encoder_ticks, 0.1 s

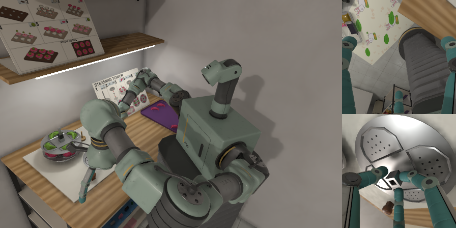R joints 53 86 -86 125 -143 51 84, 379 -402 852, 40 12 -91, -68 70 -21, 30, tips 0 -30 147, 8 5 146, -26 15 147. L joints 113 20 -88 97 -108 120 -52, 449 49 1176, 0 0 -100, 0 -100 0, 142, tips 0 82 147, 71 -41 147, -71 -41 147. Torso joints 403. Base. Camera 522 495 1721, -43 -72 -55, -89 43 13
2647,3031,1070,3472,426,2626,3005,30,0,-30,147,8,5,146,-26,15,147,3337,2279,1046,3152,823,3409,1456,142,0,82,147,71,-41,147,-71,-41,147,403,0,0,2048

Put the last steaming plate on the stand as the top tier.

2647,3030,1070,3472,426,2626,3005,27,0,-24,147,8,5,146,-22,13,147,3337,2278,1046,3152,823,3409,1455,142,0,82,147,71,-41,147,-71,-41,147,403,0,0,2048
